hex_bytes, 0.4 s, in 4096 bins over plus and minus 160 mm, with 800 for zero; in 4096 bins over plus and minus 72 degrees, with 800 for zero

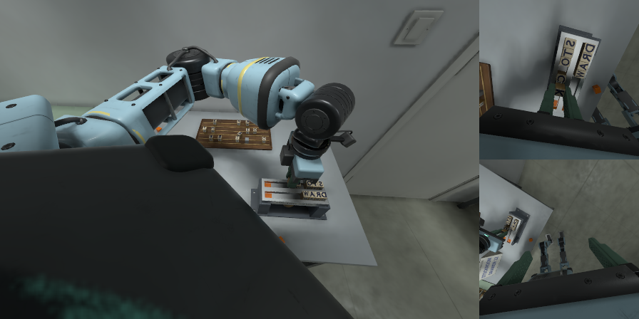R 315 85 -15, 0 100 0, 65 0 -76, 110. L 137 360 223, 0 100 0, -7 0 -100, 17. Base. Head 50 51. Camera 479, 0 78 63, 100 0 0

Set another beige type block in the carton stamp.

8008008008008008000008027FA82C800800800FFF800800800800800
